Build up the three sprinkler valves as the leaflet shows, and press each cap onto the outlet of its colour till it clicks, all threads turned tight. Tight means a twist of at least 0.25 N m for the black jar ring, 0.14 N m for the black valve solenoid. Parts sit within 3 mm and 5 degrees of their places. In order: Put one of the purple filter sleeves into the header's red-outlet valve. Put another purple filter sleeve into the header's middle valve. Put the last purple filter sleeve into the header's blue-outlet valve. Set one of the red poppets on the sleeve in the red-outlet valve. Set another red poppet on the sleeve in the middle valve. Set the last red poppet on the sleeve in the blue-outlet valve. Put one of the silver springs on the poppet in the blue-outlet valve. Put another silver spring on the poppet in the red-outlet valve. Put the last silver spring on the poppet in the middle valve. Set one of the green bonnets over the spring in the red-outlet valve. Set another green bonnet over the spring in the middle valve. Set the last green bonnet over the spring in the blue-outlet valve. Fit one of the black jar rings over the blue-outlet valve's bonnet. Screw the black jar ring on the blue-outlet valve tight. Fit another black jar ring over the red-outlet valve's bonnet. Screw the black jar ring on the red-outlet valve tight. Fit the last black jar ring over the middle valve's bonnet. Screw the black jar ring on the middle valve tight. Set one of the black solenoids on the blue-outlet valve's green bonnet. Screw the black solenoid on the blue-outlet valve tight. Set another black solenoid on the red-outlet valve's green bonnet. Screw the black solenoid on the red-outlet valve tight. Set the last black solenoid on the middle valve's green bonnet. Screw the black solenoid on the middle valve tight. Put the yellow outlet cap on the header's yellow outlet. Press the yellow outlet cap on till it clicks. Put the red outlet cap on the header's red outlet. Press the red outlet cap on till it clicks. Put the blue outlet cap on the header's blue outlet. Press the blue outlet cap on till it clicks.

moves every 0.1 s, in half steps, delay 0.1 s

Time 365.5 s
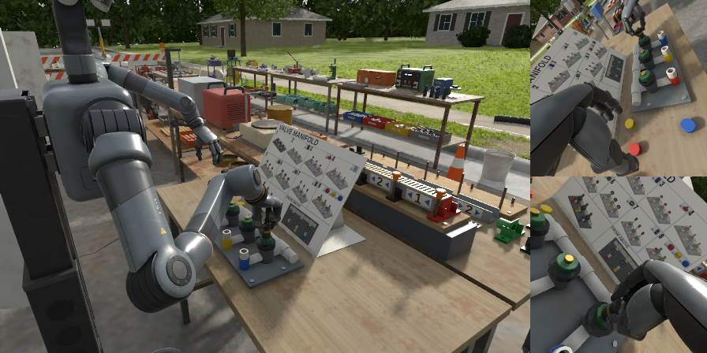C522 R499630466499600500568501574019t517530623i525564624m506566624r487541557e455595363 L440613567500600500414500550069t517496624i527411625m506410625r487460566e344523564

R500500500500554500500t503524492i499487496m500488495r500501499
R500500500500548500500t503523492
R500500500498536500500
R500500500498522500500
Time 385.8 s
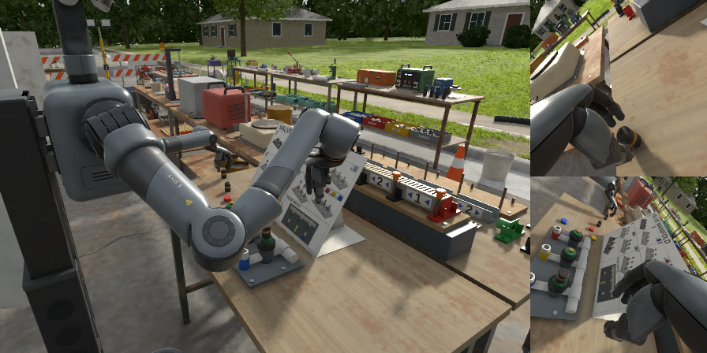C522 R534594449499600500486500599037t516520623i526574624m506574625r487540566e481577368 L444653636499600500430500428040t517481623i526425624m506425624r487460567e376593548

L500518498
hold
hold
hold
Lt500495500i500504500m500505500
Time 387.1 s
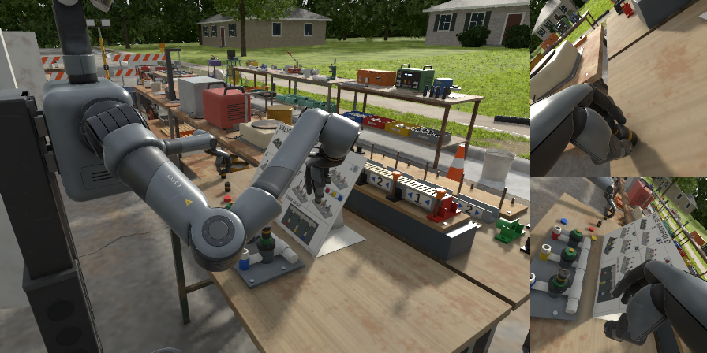C522 R534594449499600500486500599037t516520623i526574624m506574625r487540566e481577368 L444655636499600500430500428023t517474624i525435625m506435625r487460567e377593548

Li500505500
Lt501492498i500502499m500503499r500500499
Lt502482495i500505498m500508497r500500497
Lt502479495i500506498m500509497
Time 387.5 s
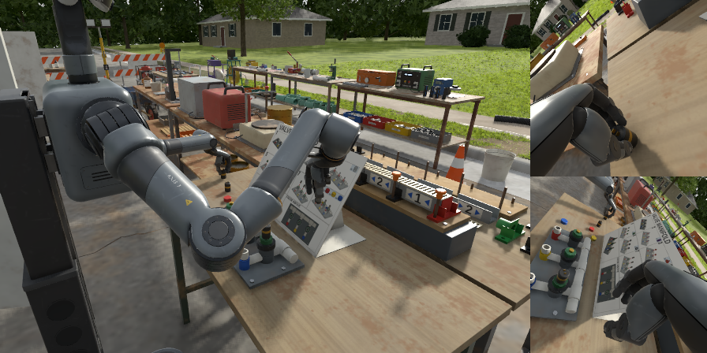C522 R534594449499600500486500599037t516520623i526574624m506574625r487540566e481577368 L444655636499600500430500428021t517473623i525436624m506435624r487460566e377593548

Lt501481495i499509497m500509497r500500497
L500488500t502479494i499511497m500511496r500500497
L500466498r500500497
L500454478r500500497
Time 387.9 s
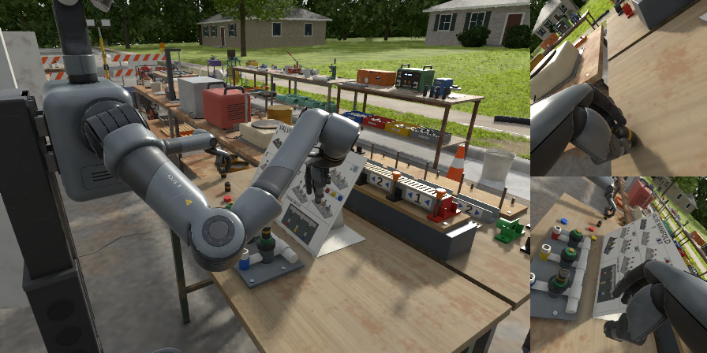C522 R534594449499600500486500599037t516520623i526574624m506574625r487540566e481577368 L444652636499600500430500428020t517471623i525436624m506435624r487460562e376593548

L501456441500496500500r500500497
L500466414500494500500t502477492i499512496m500512495
L500472402500494500500t503474490i499514495m500514494r500499497
L501478400498492500500t503471488i499515494m500515493
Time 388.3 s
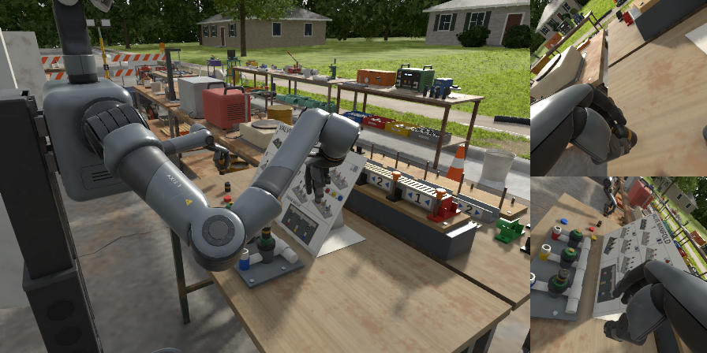C522 R534594449499600500486500599037t516520623i526574624m506574625r487540566e481577368 L444644620499600501433501426019t517471623i525436624m506435624r487459559e366601538

L503482398498490500500t503471489
L507482399498490500500r500499499
L511480398498490500500i499515495
L515480397498490500500
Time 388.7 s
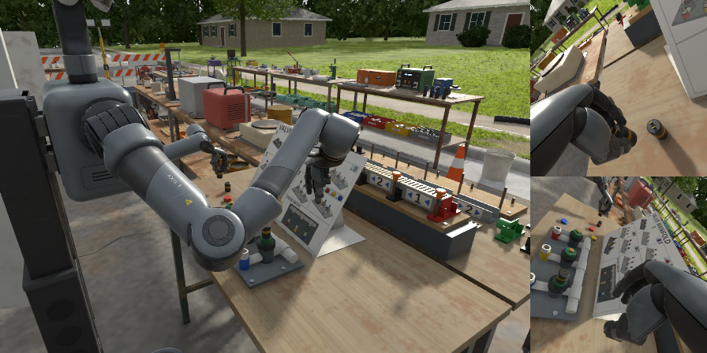C522 R534594449499600500486500599037t516520623i526574624m506574625r487540566e481577368 L446639597500600501439500421019t517471623i525436624m506435624r487458557e360607526

L517480399500490502500
L522480400500490502500
L524482400498488500500
L526482399498488500500
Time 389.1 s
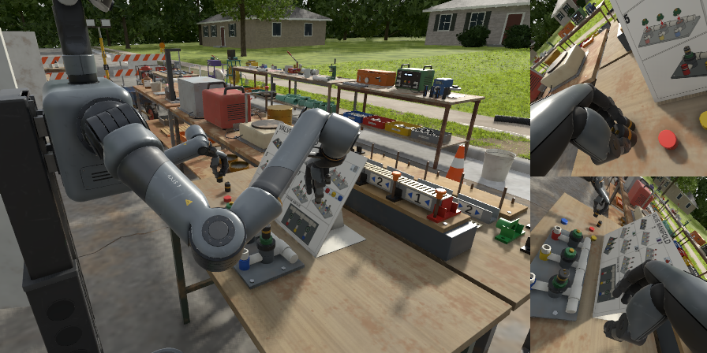C522 R534594449499600500486500599037t516520623i526574624m506574625r487540566e481577368 L450635575499600501446500416019t517471623i525436624m506435624r487458557e361611514

L530480401498490500500e511506473
L532480402498490500500e509500492
L532480402498488500500e515500501
L533480404498488500500e523502502
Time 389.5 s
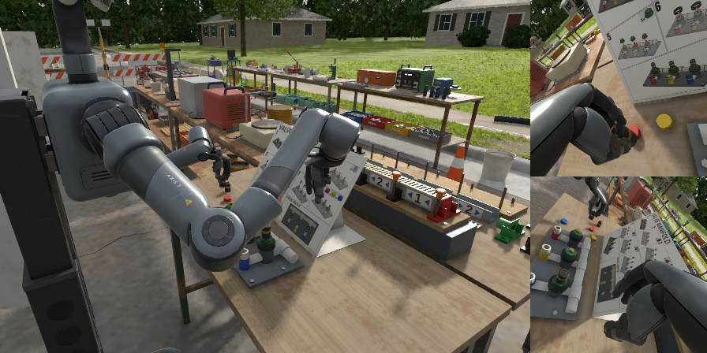C522 R534594449500600500486500599037t516520623i526574624m506574625r487540566e481577368 L457630553500600500454500411019t517471623i525436624m506435624r487458557e363612510

L533480404500490502500e531500504
L533478404500490502500e538498509
L533480404498492500500e543498514
L530482411498492500500e547500501
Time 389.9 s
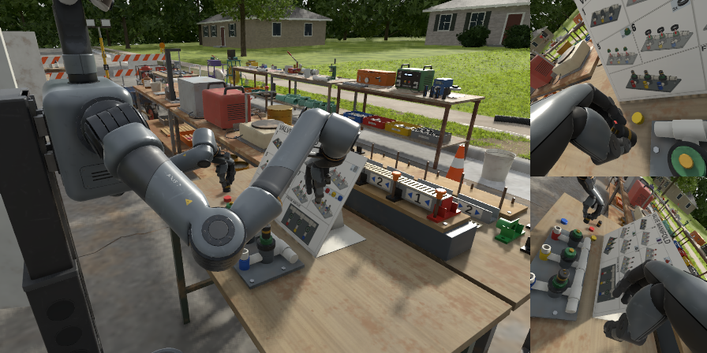C522 R534594449499600500486500599037t516520623i526574624m506574625r487540566e481577368 L464625532499600501461501408019t517471623i525436624m506435624r487458557e371612512

L526486422498492500500e547500481
L521496439498492500500
L515512461498494500500
L508518480
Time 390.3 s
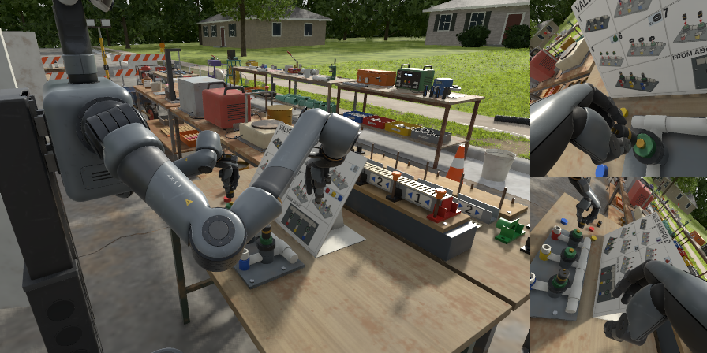C522 R534594449499600500486500599037t516520623i526574624m506574625r487540566e481577368 L468625518499600500466500406019t517471623i525436624m506435624r487458557e378612507

Lt502474490i499513495m500514494r500499499
Lt501480494i499510497m500511496
hold
Lt502480494
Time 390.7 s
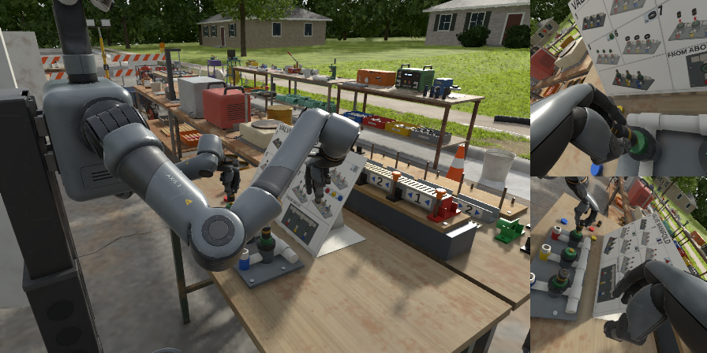C522 R534594449500600500486500599037t516520623i526574624m506574625r487540566e481577368 L468626518499600500466500406019t517471623i525436624m506435624r486457556e378612507

L500504500
L500512500502500500500
L498518500
L498516502502498500500
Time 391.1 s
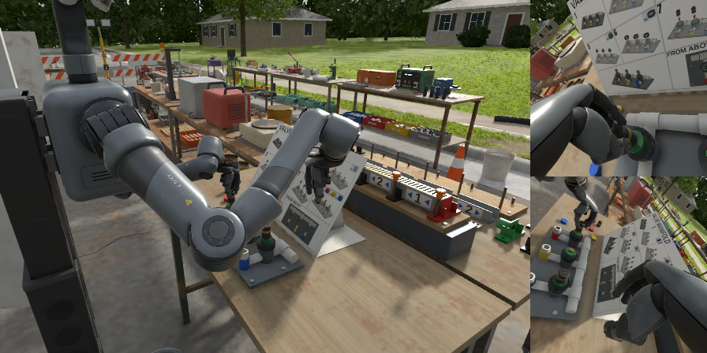C522 R534594449499600500486500599037t516520623i526574624m506574625r487540566e481577368 L468628518499600501466500406019t517472623i525436624m506435624r486457556e377612507

L500510500
L500506500500500500500t502478492i499511496m500511495
Lt503475491i499512496m500513495
L498506500t503472489i499514495m500514493
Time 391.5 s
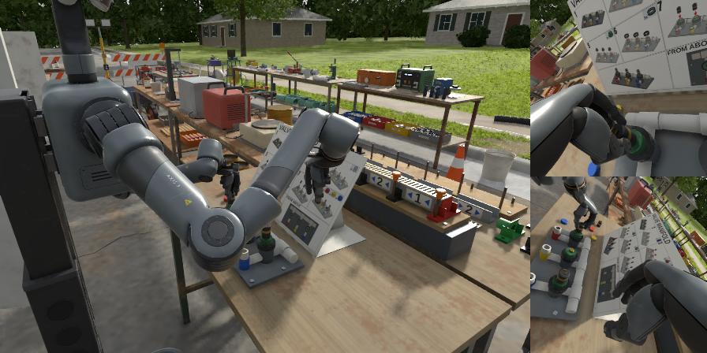C522 R533594449500600500486500599037t516520623i526574624m506574625r487540566e481577368 L469629518500600501467501406019t516472623i525437624m506436624r486457556e377612507

Lt504470489m500515494
L498506500500512500500i499514495
L498504500500534500500
L496506501500562500500e451492552
L496504501500588500500
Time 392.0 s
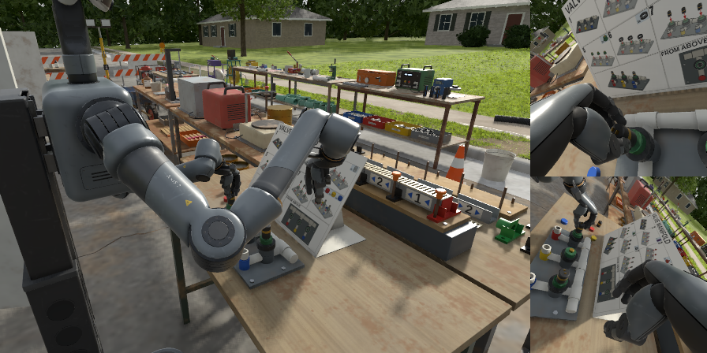C522 R534594449499600500486500599037t516520623i526574624m506574625r487540566e481577368 L468629517500600502450501413019t517471623i525437624m506436624r486457556e371612513

L494504501498602502500
L494504503498608502500e437458596
L494504503500610500500
L494502503500610500500
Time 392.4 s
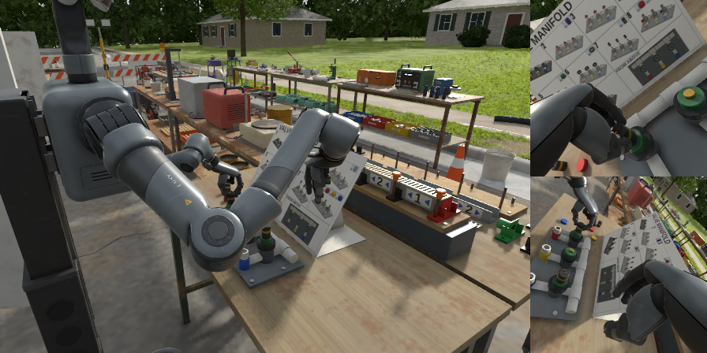C522 R534594449499600500486500599037t516520623i526574624m506574625r487540566e481577368 L468629518500600501404500472019t518471623i525436624m506436624r486457556e359603533

L494502503500610500500
L495502505498608500500t502472489i499515495m500515493
L495502505498608500500
L497502507500608500500e560444556
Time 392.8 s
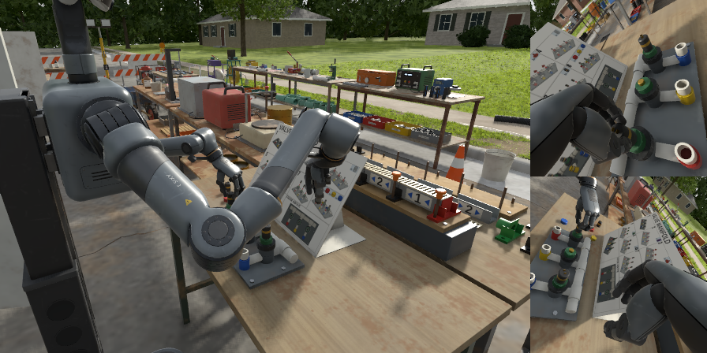C522 R534594449499600500486500599037t516520623i526574624m506574625r487540566e481577368 L467630518500600500414500551019t518470623i525436624m506435624r486457556e362587553

L497500507500608502500
L497500507500608502500
L500500508500610500500
L502500508500610500500
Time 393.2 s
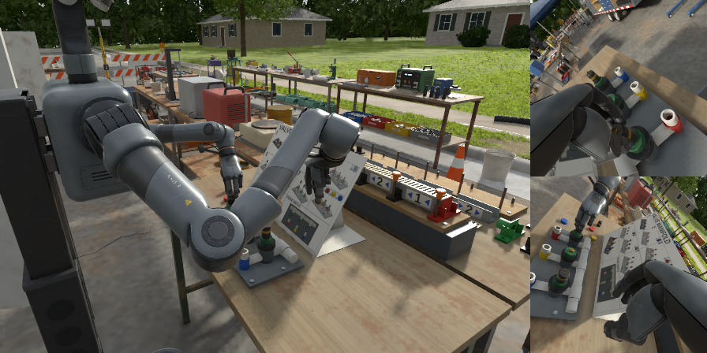C522 R534594449499600500486500599037t516520623i526574624m506574625r487540566e481577368 L467630519500600500478500598019t518470623i525436624m506435624r486457556e381580558

L502498508502596500500
L502498508502574500500
L501498506500548502500
Lt501473489m500516493
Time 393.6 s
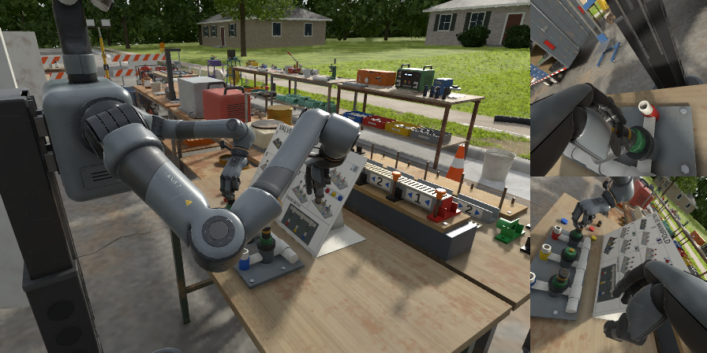C522 R534594449499600500486500599037t516520623i526574624m506574625r487540566e481577368 L467630519501600500538500593019t518470623i525436624m506435624r486457556e394577556

L499498506502506500500
hold
hold
L501498506t501486496i499508498m500509497
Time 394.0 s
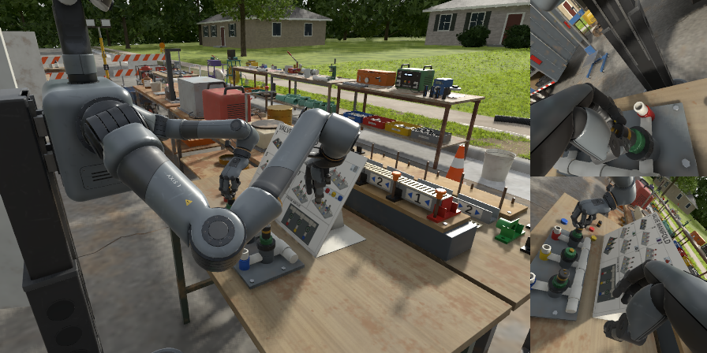C522 R534594449499600500486500599037t516520623i526574624m506574625r487540566e481577368 L467630519500600500546500589019t516470623i525436624m506435624r486457556e396576556

L501498506502498500500t501500500i500501500m500501500
Lt500501500i500499500m500499500
Lt500502500i500499500m500499500
L501500504500498500500t500502500i500499500m500499500
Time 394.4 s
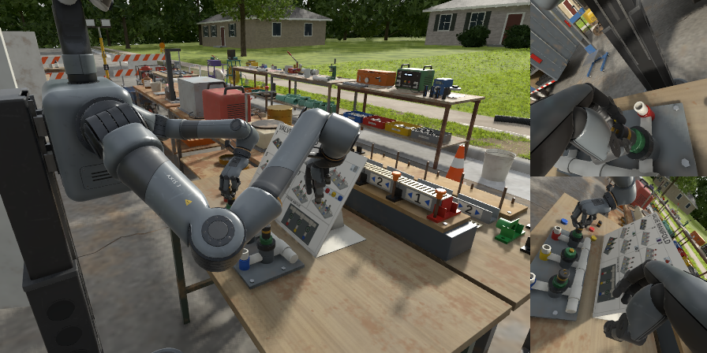C522 R534594449499600500486500599037t516520623i526574624m506574625r487540566e481577368 L467629520500600500545500589023t517472623i525433625m506432625r486457556e396576556

L499500504500494500500t500503500i500498500m500499500
L498500502500478500500t500508500i501493499m500493499r500502504
L498500500500458500500i501492499m500493499r500501505
L496500499500428498500m500494499r500501505
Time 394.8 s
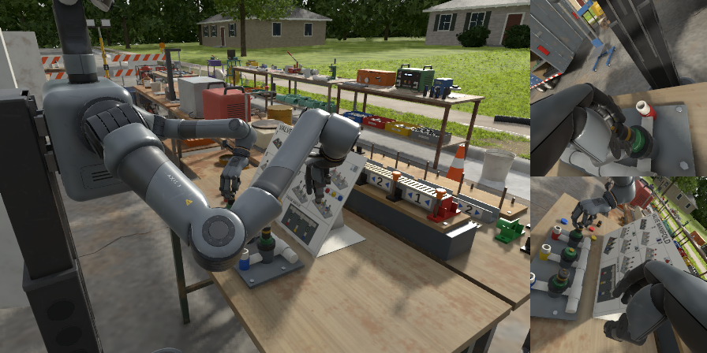C522 R534594449499600500486500599037t516520623i526574624m506574625r487540566e481577368 L467629520500600500529500596035t517478623i526427624m506426624r487458559e392577557

L495500497500404498500i500499500m500499500r500501506
L495500497498396500500m500502500
L497498494498394500500r500501504
L499498494500392498500e410524485
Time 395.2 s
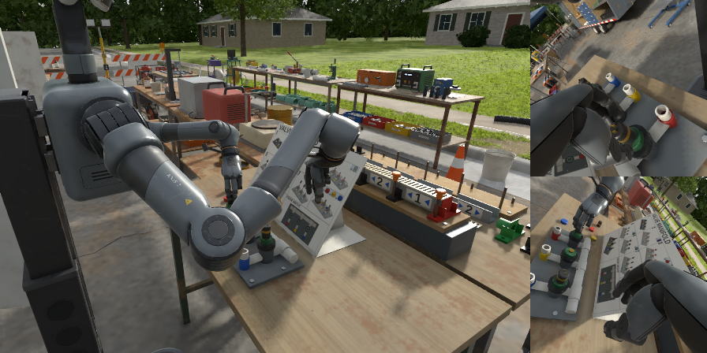C522 R533594450499600500486500599037t516520623i526574624m506574625r487540566e481577368 L467630519499600500454500589038t517480623i526426624m506426624r487459565e372581558

L501500494500394498500r500500502
L501500494500394498500r500500501e437552449
L501498494500392498500
L503498495500392498500
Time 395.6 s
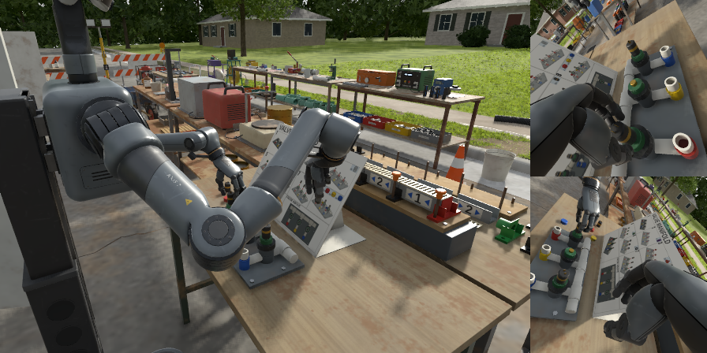C522 R534594449499600500486500599037t516520623i526574624m506574625r487540566e481577368 L467629518499600500404500528038t517480623i526426624m506426624r487459567e358592548

L505500495502392500500
L506500497502392500500
L506500499502392500500
L506500499500392502500
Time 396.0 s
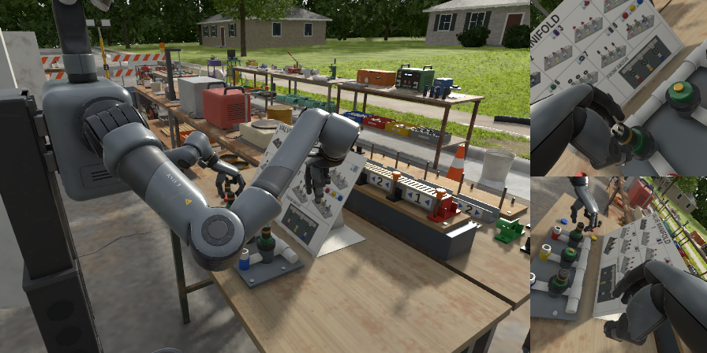C522 R534594449499600500486500599037t516520623i526574624m506574625r487540566e481577368 L468629518500600500414500449038t517480623i526426624m506426624r487459567e363606527

L506500497500396502500
L504500497502414502500
L502500498502438502500
L500498500502468502500
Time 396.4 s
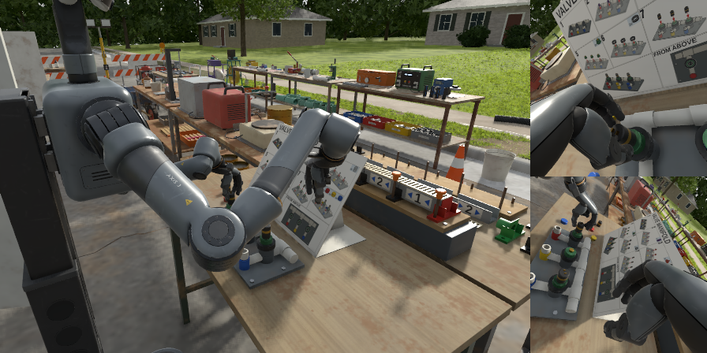C522 R534594449499600500486500599037t516520623i526574624m506574625r487540566e481577368 L469629517500600500462500408038t517480623i526426624m506426624r487459567e376611511

L500500500
hold
L500500498500500500500
hold
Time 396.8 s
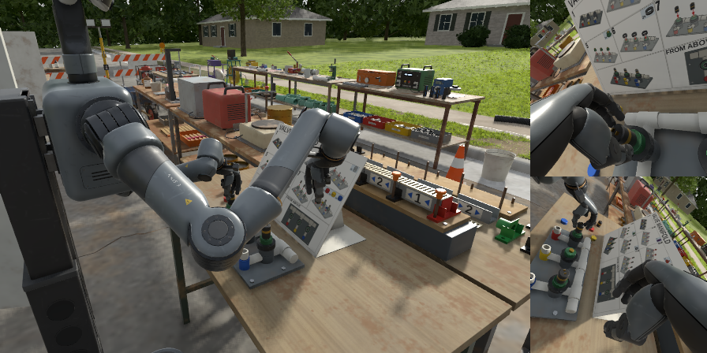C522 R534594449500600500486500599037t516520623i526574624m506574625r487540566e481577368 L469629518499600501466500406038t517480623i526426624m506426624r487459567e377611510

Lt500498500i500501500m500502500
Lt500496500i500504500m500504500
L498500498500498500500
Lt500496500m500504500
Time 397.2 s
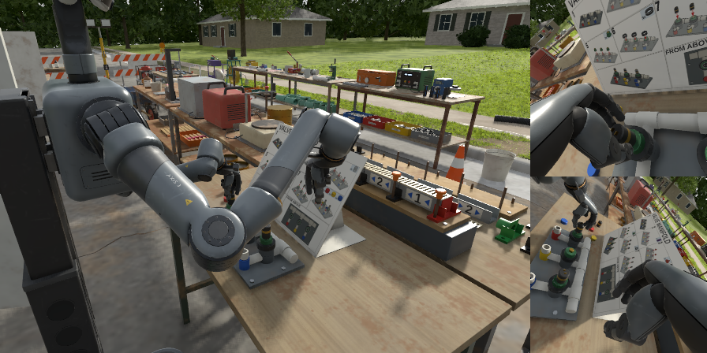C522 R534594449499600500486500599037t516520623i526574624m506574625r487540566e481577368 L469629517499600501466500406032t517477623i526429624m506429624r487459567e377611510

L500500498500500500500t500497500i500503500m500504500
L500500500500502500500t500497500i500503500m500504500
L500500500t500497500i500503500m500499500
Lt500497500i500503500
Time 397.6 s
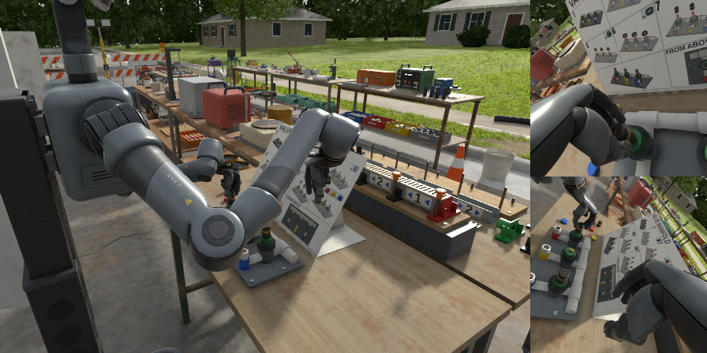C522 R534594449499600500486500599037t516520623i526574624m506574625r487540566e481577368 L469629517499600501466500406026t517474623i525432624m506432624r487459567e377611510

L500500498500506500500t500497500i500503500
L500500500500524500500t500497500i500503500
L498500502500546500500t500497500i500499500e465494543
L496498503500574500500t500501500i500499500
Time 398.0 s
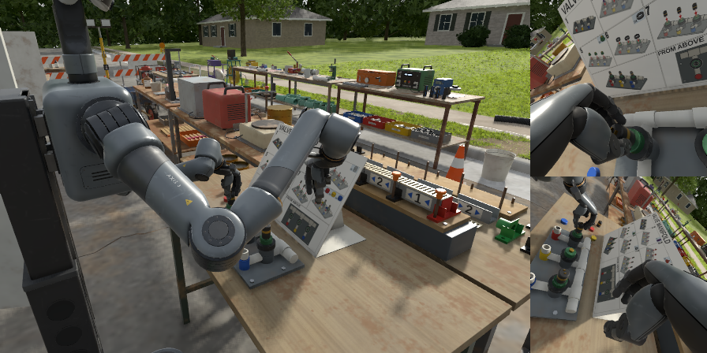C522 R534594449499600500486500599037t516520623i526574624m506574625r487540566e481577368 L469629517499600501449500414023t517472623i525434624m506430624r487459567e373611514

L494498503500596500500t501490497i500504499m500505499r500500499
L493498503500606498500t502478492i499511497m500511496r500500497e430460593
L493498503500608498500t503469488i499515496m500514495e442446601
L494498503500608500500t502472489r500500497
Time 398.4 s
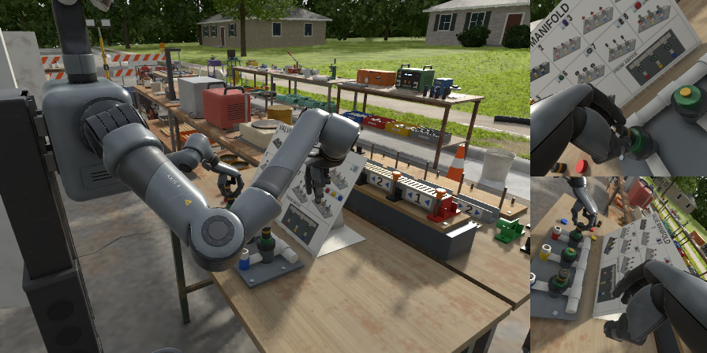C522 R534594449499600500486500599037t516520623i526574624m506574625r487540566e481577368 L467630517499600501407500464019t518469623i525435624m506432624r487459565e363606528

L495496505500610500500i499515495m500514495r500500497
L497498507498608500500t502473489r500500497
L497498507498608500500r500500497
L498498509500608500500r500500497e550434562
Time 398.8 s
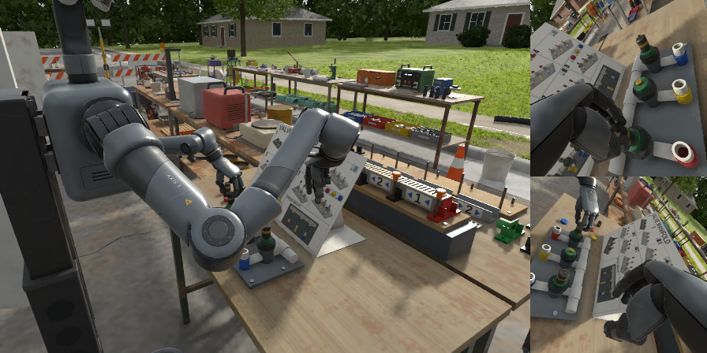C522 R534594449500600500486500599037t516520623i526574624m506574625r487540566e481577368 L466630518500600501415499553018t518468623i525436624m506432624r487459561e361586554

L500498508500608500500e569454540
L502496508498608500500m500515494r500499497e584468523
L504496509498608500500e595478508
L505496507500608500500
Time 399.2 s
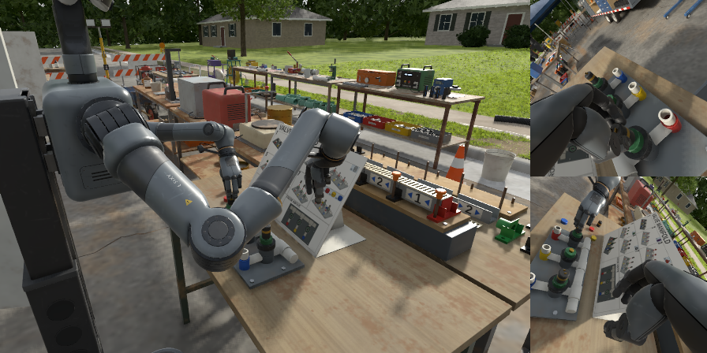C522 R534594449500600500486500599037t516520623i526574624m506574625r487540566e481577368 L466630519500600500480500598018t518468623i525436624m506432624r487459557e378579559

L507496507502604500500r500499499
L507496505502586500500
L507496503500562500500
L505496503500534500500
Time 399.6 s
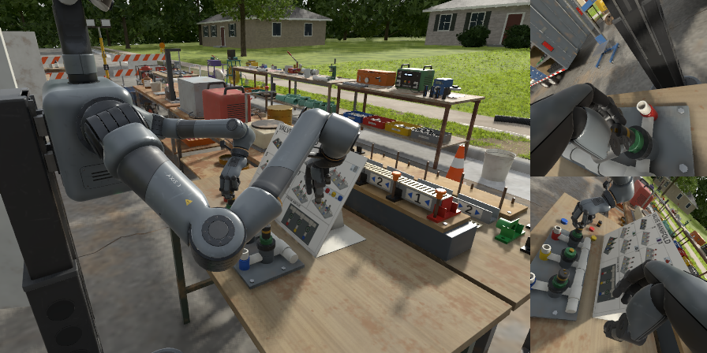C522 R534594449500600500486500599037t516520623i526574624m506574625r487540566e481577368 L467630520501600499543500590018t518468623i525436624m506432624r486458556e395576557

hold
hold
Lt502479493i499511497m500511496
Lt500493498i500504499m500504499
L504496501502498500500t500501500i500499500m500499500
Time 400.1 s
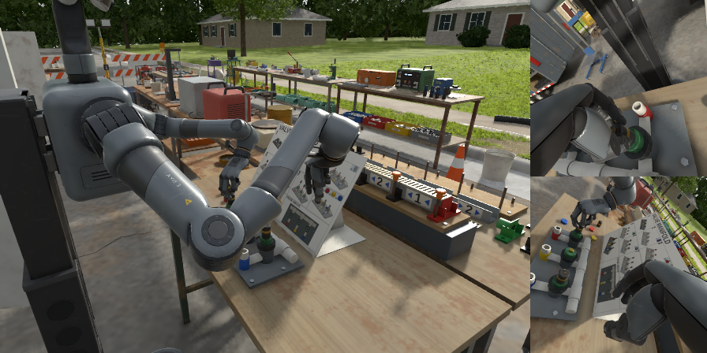C522 R534594449500600500486500599037t516520623i526574624m506574625r487540566e481577368 L467630520500600499547500588019t518468623i525435624m506431624r486458556e396575556

Lt500501500i500499500m500499500
Lt500502500i500499500m500499500
L502498502500494500500t500502500i500499500m500499500
L502498500500478500500t500508500i500495500m500495500r500501502
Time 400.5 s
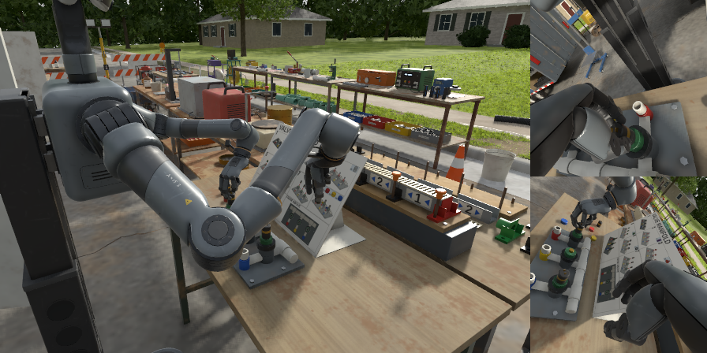C522 R534594449499600500486500599037t516520623i526574624m506574625r487540566e481577368 L467629520500600500545500589024t518470623i525432625m506428625r486458556e396575556

L500498498500456500500t500509500i501493499m500493499r500501505
L496500499500426500500t499508500i501493499m500495499r500501505
L493500497500404500500i500497500m500499500r500501506
L493500497498394498500m500503501r500501505
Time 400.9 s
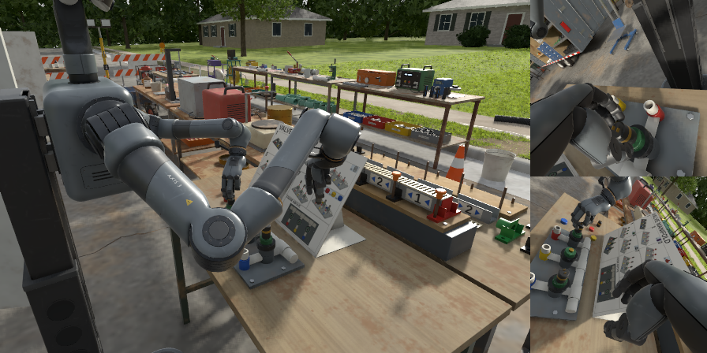C522 R534594449499600500486500599037t516520623i526574624m506574625r487540566e481577368 L467629520500600501505499600039t517479623i526425624m506422624r487459561e388577558

L495500497498392498500i500501501m500504501r500501504
L499500494500392500500r500500503
L501500494500394500500
L501502494500392498500e437550457
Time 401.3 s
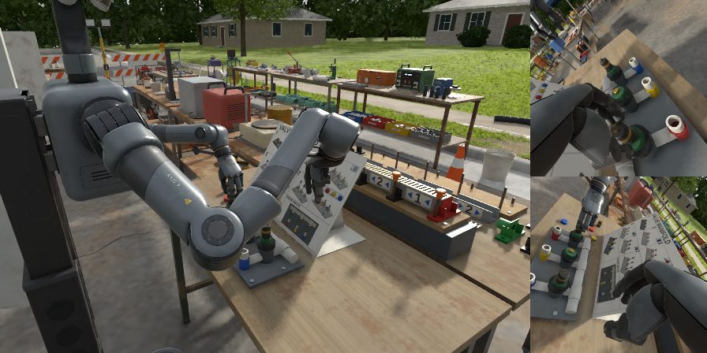C522 R534594449499600500486500599037t516520623i526574624m506574625r487540566e481577368 L467629519499600501424499564038t517480623i526426625m506426625r487460566e364582557

L503500493500392498500
L503500495500392498500
L504500497502392500500e502582404
L504500497502392500500
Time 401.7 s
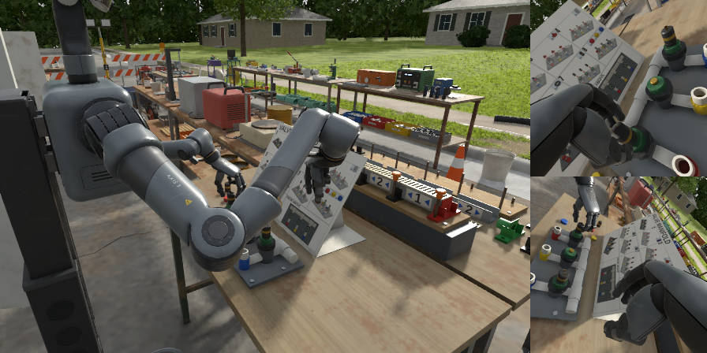C522 R533594449500600500486500599037t516520623i526574624m506574625r487540566e481577368 L467629518499600500401499489037t517480623i526426625m506426625r487460567e359598540

L506502497502390500500
L506502499502390502500
L504502499500396502500
L504500499502416502500e567520434
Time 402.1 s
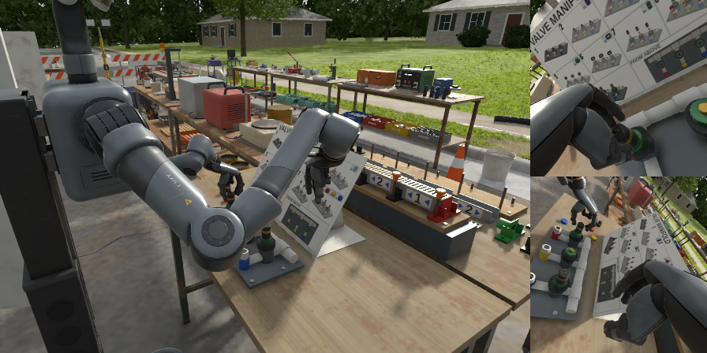C522 R534594449499600500486500599037t516520623i526574624m506574625r487540566e481577368 L468629518500600499440499420037t517480623i526426625m506426625r487460567e371610519

L502500498502438502500
L500500498502466502500
hold
hold
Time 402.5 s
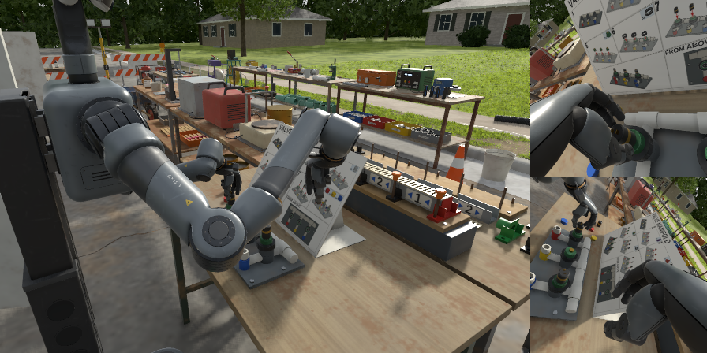C522 R534594449499600500486500599037t516520623i526574624m506574625r487540566e481577368 L469629517499600501466500406037t517480623i526426625m506426625r487460567e378611513

hold
L500500500500500500500t500499501i500504500m500504500
L500500498498498500500t500496501i499506500m500506500
Li499506500
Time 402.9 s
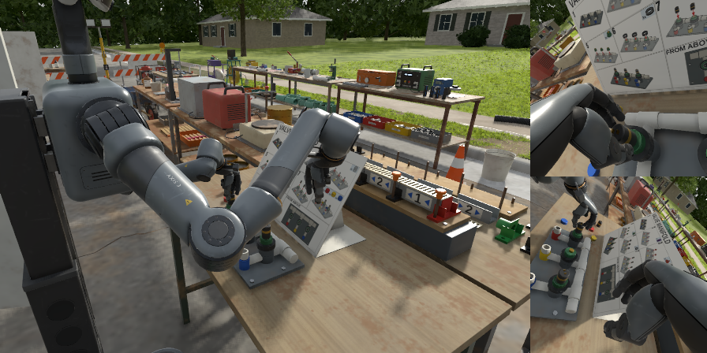C522 R534594449499600500486500599037t516520623i526574624m506574625r487540566e481577368 L469629517499600500466500406033t517479624i526429625m506430625r487460567e378611513

L500500498500500500500t500495500i499506500m500506500
L500500500t500494500i499506500m500501500
L500500500500502500500t500494500i499506500
Li500502499m500500499
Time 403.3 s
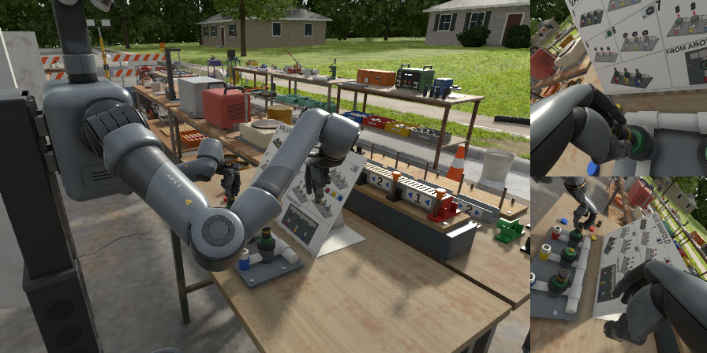C522 R534594449499600500486500599037t516520623i526574624m506574625r487540566e481577368 L469629517499600500466500406023t517473624i525435625m506432625r487460567e378611513

L500500498500506500500t500498499i500503499m500502499
L498500500500524500500t501487496i499508497m500508497r500500498
L498500500500546500500t502476491i499515495m500514495r500500497
L496500501500574500500t503469487i498518494m500517493e443482566
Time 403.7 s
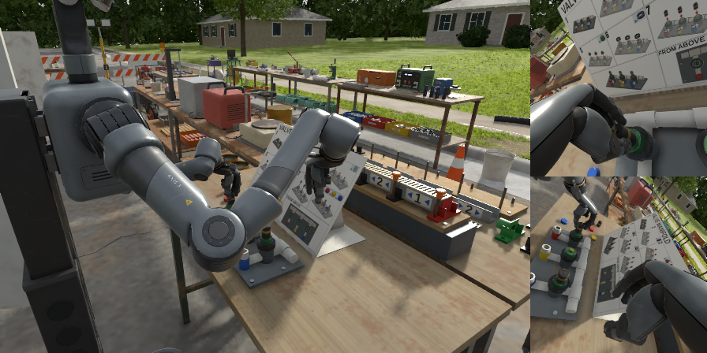C522 R534594449499600500486500599037t516520623i526574624m506574625r487540566e481577368 L469629517499600500449500414019t517471623i525437624m506434624r487459565e374611517

L494498501500596498500r500500497
L492498502500606498500r500500497
L493496503500608498500e443444596
L493496503500608500500t503471488r500500497e462430601
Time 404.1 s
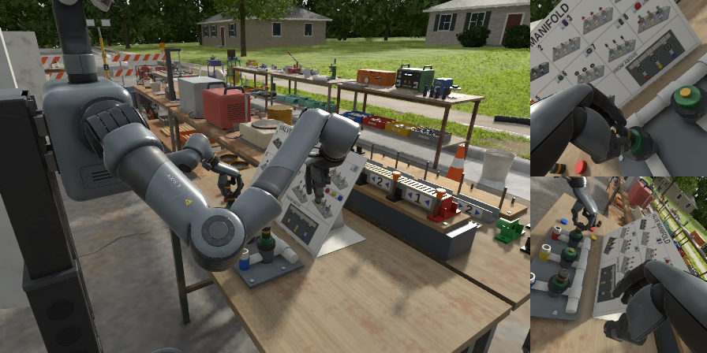C522 R534594449499600500486500599037t516520623i526574624m506574625r487540566e481577368 L468630517500600500403500474018t517470623i525437625m506434624r487459562e360602536

L493496505500608500500
L493496505500608500500
L495496507500608500500r500499497
L496496509500608500500e552432559
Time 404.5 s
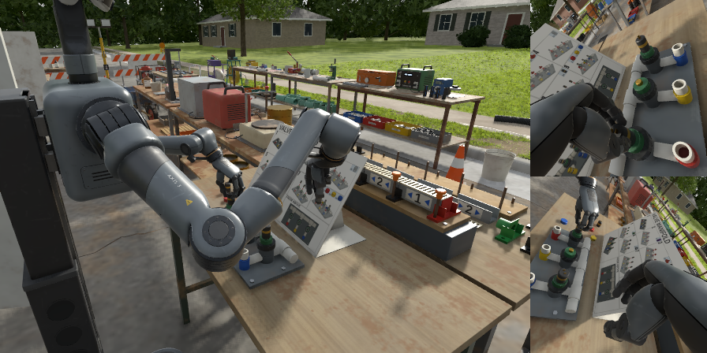C522 R534594449499600500486500599037t516520623i526574624m506574625r487540566e481577368 L467630518500600501415500553018t517469623i525437625m506433625r487459559e361584556

L498496511500608500500e570454536
L500496510500608500500e585470520
L502496510500608500500r500499499e597480506
L504496509500608502500
